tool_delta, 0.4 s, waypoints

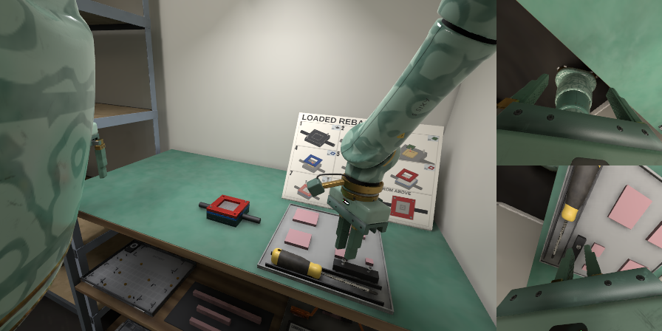R 213 312 395, -1 100 0, -27 0 96, 20. L -408 238 541, 0 100 0, 99 0 11, 110. Base. Camera 1190, 2 35 94, 100 -5 0

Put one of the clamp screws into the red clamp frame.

R497500522 B500500500
